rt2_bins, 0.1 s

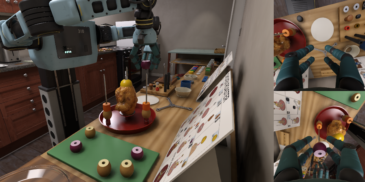R 512 39 1084, -8 18 -98, -90 -44 0, 35, tips 18 -26 131, 19 26 131, -19 26 132, -19 -25 132. L 397 268 1021, 0 0 -100, 7 100 0, 27, tips 18 21 131, 19 -22 131, -19 -21 131, -19 21 131. Base. Camera 855 -477 1197, -57 75 -34, 80 60 -2

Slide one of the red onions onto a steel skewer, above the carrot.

0 128 128 122 128 128 128 175 128 128 128 128 128 128 128 128 128 128 128 128 128 128 128 128 128 128 195 128 128 128 128 128 128 128 128 128 128 128 128 128 128 128
